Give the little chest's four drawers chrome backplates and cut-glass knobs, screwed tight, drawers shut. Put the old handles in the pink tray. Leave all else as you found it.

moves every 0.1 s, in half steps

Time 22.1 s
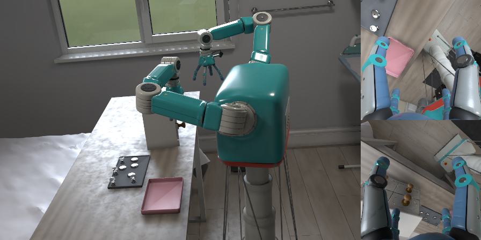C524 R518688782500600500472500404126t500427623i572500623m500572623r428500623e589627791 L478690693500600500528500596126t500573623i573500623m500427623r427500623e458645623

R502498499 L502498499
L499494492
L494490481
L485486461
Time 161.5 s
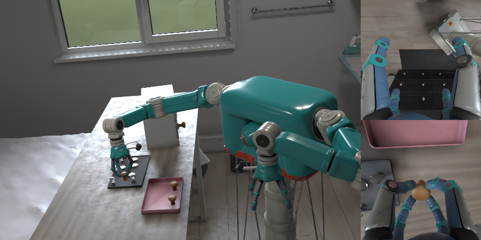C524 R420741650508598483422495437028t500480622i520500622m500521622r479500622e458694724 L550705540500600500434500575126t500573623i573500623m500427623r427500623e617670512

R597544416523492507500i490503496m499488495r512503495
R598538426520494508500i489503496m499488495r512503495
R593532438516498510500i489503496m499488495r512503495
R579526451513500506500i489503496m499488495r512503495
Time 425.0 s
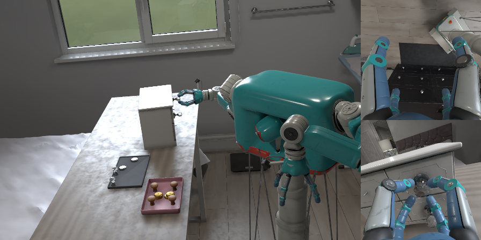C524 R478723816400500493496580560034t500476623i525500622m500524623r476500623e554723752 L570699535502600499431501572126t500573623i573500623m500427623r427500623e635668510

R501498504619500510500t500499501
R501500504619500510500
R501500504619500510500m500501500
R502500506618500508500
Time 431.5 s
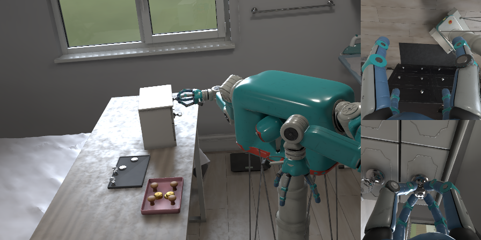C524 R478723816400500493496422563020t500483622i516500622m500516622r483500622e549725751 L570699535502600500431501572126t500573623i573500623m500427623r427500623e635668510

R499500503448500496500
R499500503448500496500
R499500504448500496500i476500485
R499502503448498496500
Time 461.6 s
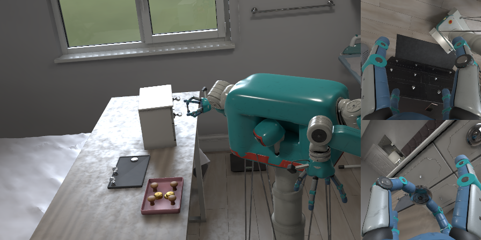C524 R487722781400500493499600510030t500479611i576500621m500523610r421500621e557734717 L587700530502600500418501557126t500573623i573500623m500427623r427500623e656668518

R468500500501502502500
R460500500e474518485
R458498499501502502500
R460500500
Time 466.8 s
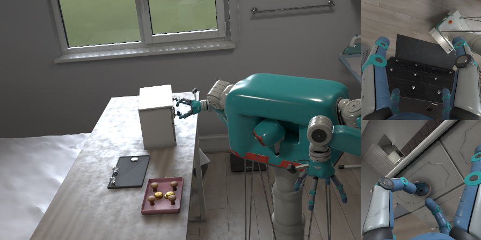C524 R474723780400500493499599510025t500480611i597500608m500519611r404500609e551736718 L587700530502600500418501557126t500573623i573500623m500427623r427500623e656668518

R490500501t500501499i499500501m500497499r501500501e488510489
R489500504t500501501m500500501r500500499e486510490
R489500504t500501499m500497499r501500501
R492500502t500500501i502500498m500501501r498500498
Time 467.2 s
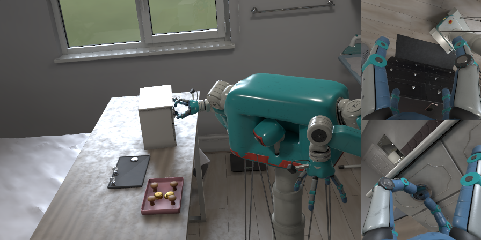C524 R471723779400500493499599510023t500482611i595500610m500518611r406500611e549736718 L587700530502600500418501557126t500573623i573500623m500427623r427500623e656668518

R494500502r497500497
hold
Ri502500498
Rr498500498
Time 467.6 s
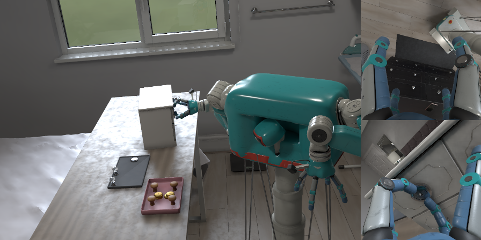C524 R471723779400500493499599510023t500482611i594500610m500517611r406500610e549736718 L587700530502600500418501557126t500573623i573500623m500427623r427500623e656668518

hold
Rt500496500m500505501
R505500503t500495500m500506501r498500498
R511500503t500495500m500507501
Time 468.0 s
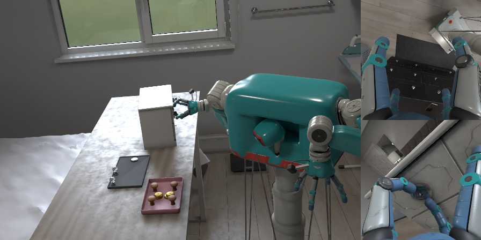C524 R471723779400500493499600510028t500479611i594500610m500520611r406500611e549736718 L587700530502600500418501557126t500573623i573500623m500427623r427500623e656668518

R520498504t500496500m500506500
R525498507m500503500r498500498
R528498508t500497500m500503499
R529498505
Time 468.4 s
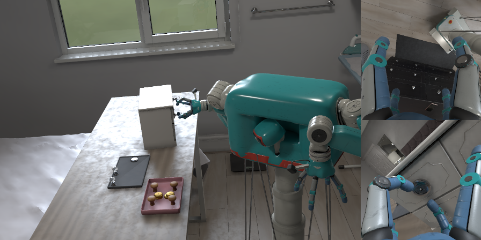C524 R475723780400500493499599510037t500475611i594500610m500525611r407500612e551736718 L587700530502600500418501557126t500573623i573500623m500427623r427500623e656668518

R529498505r498500498
R527500506m500501500
R523500505r498500498
R516500505r498500498
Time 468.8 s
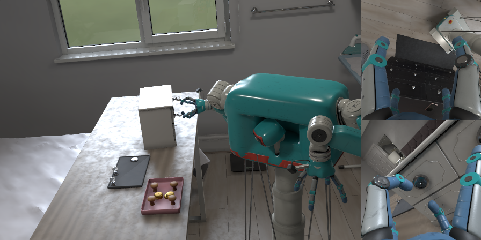C524 R480723780400500493499600510040t500474611i595500610m500527611r408500613e554735717 L587700530502600500418501557126t500573623i573500623m500427623r427500623e656668518

Rr498500498
hold
hold
R504484494508498498500t500499500r496500497
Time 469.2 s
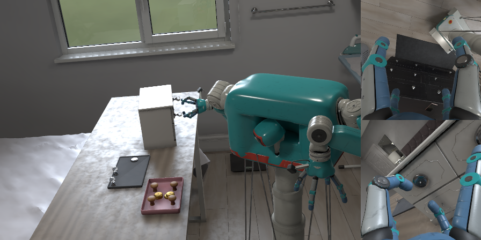C524 R481723780400500493499600510040t500473611i595500610m500527611r410500614e554735718 L587700530502600500418501557126t500573623i573500623m500427623r427500623e656668518

R508464485517496493500m500501500
R512440471529492486500
R511422456541486483500r497500497e530484503
R500414443552482479500r497500497
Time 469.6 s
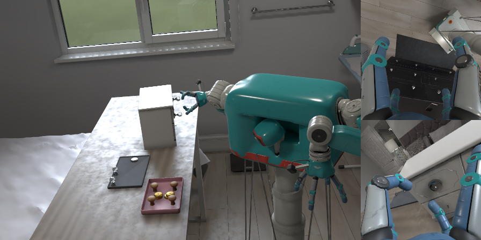C524 R483711773401511488507595531042t500473611i595500610m500527611r407500611e560732719 L587700530502600500418501557126t500573623i573500623m500427623r427500623e656668518

R488418437558480477500t500499500m500501500r497500497
R471432431562476476500r498500498
R456448430562472476500
R440466431561470474500e471466560
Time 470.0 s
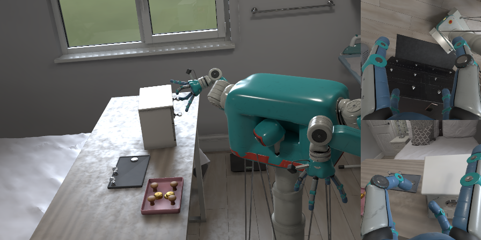C524 R477697758409536482514569571043t500472611i595500610m500528611r408500612e563724727 L587700530502600500418501557126t500573623i573500623m500427623r427500623e656668518

R428484435559468475500t500499500m500501500r498500498
R417500439556466473500r498500498
R412514442554464472500r498500498
R405526447553462470500
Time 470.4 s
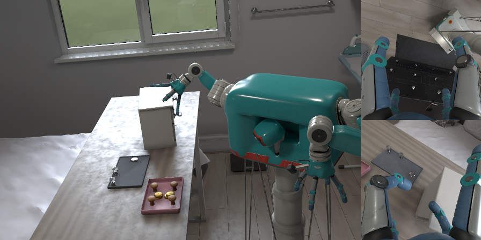C524 R459698744424562482503531595045t500471611i595500610m500529611r409500613e552715742 L587700530502600500418501557126t500573623i573500623m500427623r427500623e656668518

R400540451551460469500
R399552455546458468500r496500497
R402564463543456465500t500499500m500501500
R408576469541454464500
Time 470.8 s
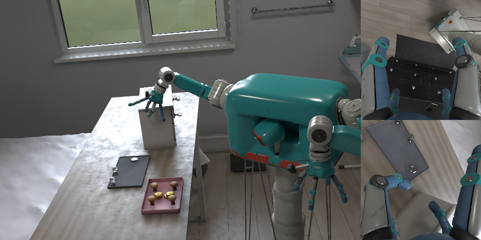C524 R437710734447584488475499597045t500471611i595500610m500529611r408500613e529702753 L587700530502600500418501557126t500573623i573500623m500427623r427500623e656668518

R414586475536452463500r497500497
R424598480531452460500r497500497
R437608487524452458500r497500497
R454606494519456460500r498500498
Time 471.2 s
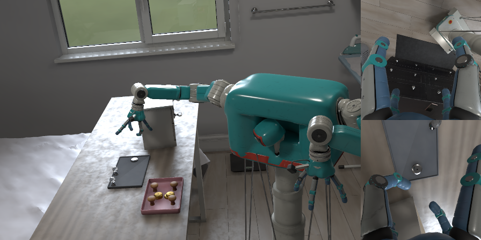C524 R421732729479598496440491579047t500470611i595500610m500530611r407500612e503693751 L587700530502600500418501557126t500573623i573500623m500427623r427500623e656668518

R470596497512462467500
R485570501507474477500
R494544502504484486500r498500498
R501522502502492493500r498500498
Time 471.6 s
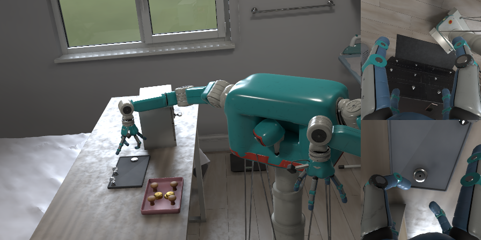C524 R416749729499600500423499564047t500470611i595500610m500530611r408500613e490693745 L587700530502600500418501557126t500573623i573500623m500427623r427500623e656668518

Rr498500498
hold
hold
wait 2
R504498499
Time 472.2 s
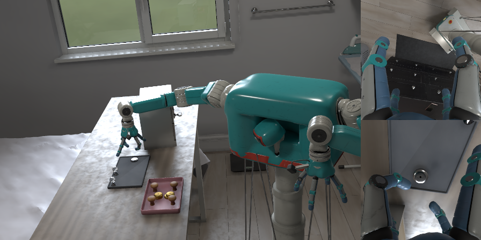C524 R416750729500600500423500564047t500470611i595500610m500530611r410500614e489693744 L587700530502600500418501557126t500573623i573500623m500427623r427500623e656668518

hold
hold
hold
R502506499
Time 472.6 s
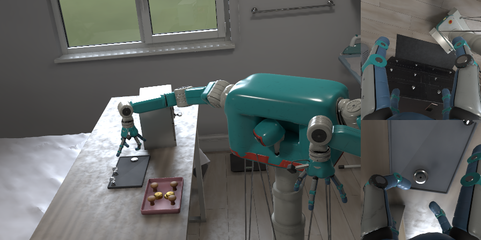C524 R416750729500600500423500564047t500470611i595500610m500530611r410500614e490693744 L587700530502600500418501557126t500573623i573500623m500427623r427500623e656668518

R503518497
R503532497
R503542497
R504546499
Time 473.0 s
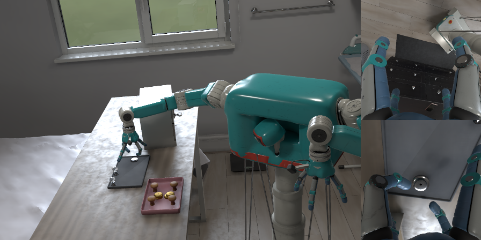C524 R417758728500600500423500564047t500470611i595500610m500530611r410500614e489696743 L587700530502600500418501557126t500573623i573500623m500427623r427500623e656668518

R503544501
R503532501
R503522501
R502516499
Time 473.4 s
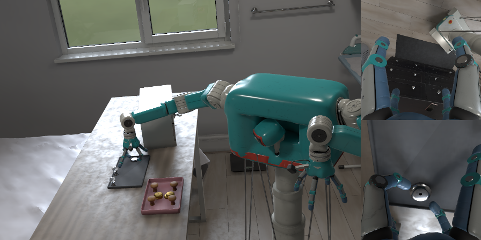C524 R416764728500600500423500564047t500470611i595500610m500530611r410500614e489700741 L587700530502600500418501557126t500573623i573500623m500427623r427500623e656668518

R504514501
R503510501
R503506501
hold
Rt500500501
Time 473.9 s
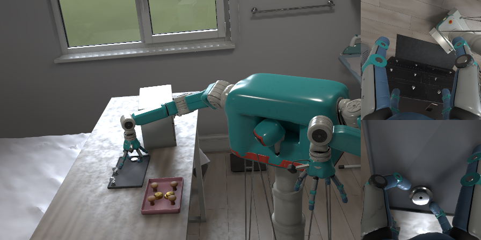C524 R417766728500600500423499564047t500470611i595500610m500530610r410500614e489701741 L587700530502600500418501557126t500573623i573500623m500427623r427500623e656668518

Rt500501501i501500499m500498500r494500495
Rt500502500i498500501m500496499r497500497
Rt500503499i497500503m500494498r498500499
Rt500508497i496500503m500488495r501500501
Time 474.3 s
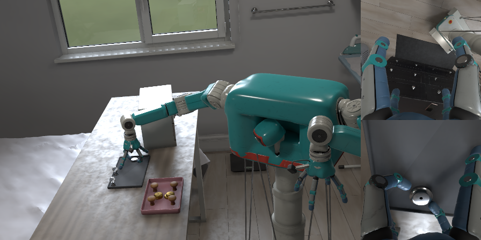C524 R417766728500600500423500564043t500471610i593500611m500527610r408500613e489701741 L587700530502600500418501557126t500573623i573500623m500427623r427500623e656668518

Rt500512495i496500503m500483491r503500502
Rt500513494i494500505m500482491r504500503
Rt500511496i495500504m500485494r505500503
Rt500511495i495500504m500485493r506500504
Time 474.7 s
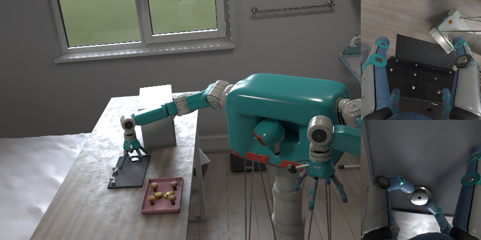C524 R416767728499600500423500564031t500476609i593500612m500521608r412500615e489701741 L587700530502600500418501557126t500573623i573500623m500427623r427500623e656668518

Rt500512495i494500504m500484492r506500504
Rt500513493m500483490r506500503
R501498502500500500500i495500504r505500503 L503498503
hold
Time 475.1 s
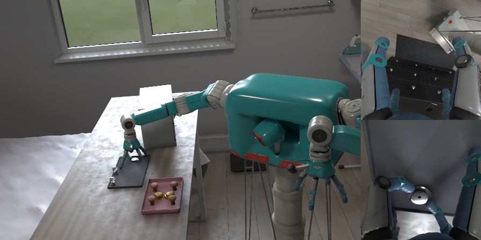C524 R416766728499600500423499564031t500477610i591500613m500521609r419500619e489701741 L587700530502600500418501557126t500573623i573500623m500427623r427500623e656668518

Ri494500504r504500502
hold
hold
R505500503
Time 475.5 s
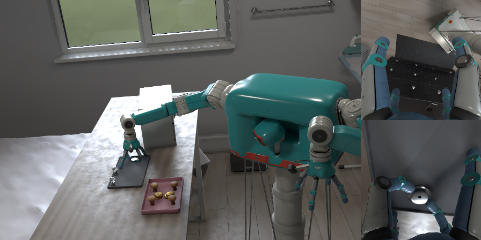C524 R416766728499600500423499563031t500477610i590500614m500521609r420500620e489701741 L587700530502600500418501557126t500573623i573500623m500427623r427500623e656668518

R506500504501500497500
R506494504i494500504m500482489r503500501
R505486503
R503474503r503500501
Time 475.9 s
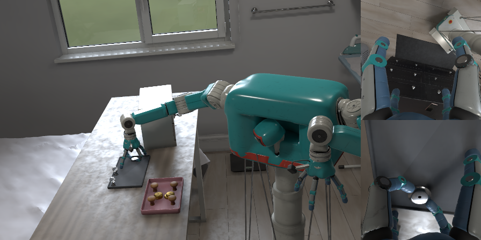C524 R417765728500600500423500563031t500477610i586500616m500521610r423500621e489700741 L587700530502600500418501557126t500573623i573500623m500427623r427500623e656668518

R503460501i494500503
R503448501i494500503m500482488
R503444501i494500503
R503452501i495500503
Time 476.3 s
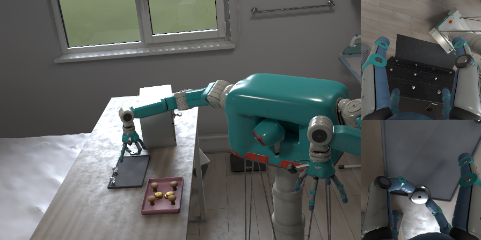C524 R417755728500600500423500563031t500477610i580500620m500521610r425500622e490696743 L587700530502600500418502557126t500573623i573500623m500427623r427500623e656668518

R503466501
R503482501
hold
hold
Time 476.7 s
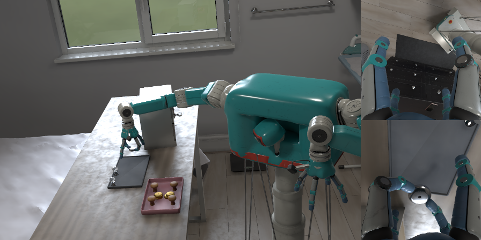C524 R417751728500600500423500563030t500477610i577500622m500521610r425500622e490694744 L587700530502600500418501557126t500573623i573500623m500427623r427500623e656668518

hold
R507480502499504504500
R514458504499510509500
R526430508494518515500
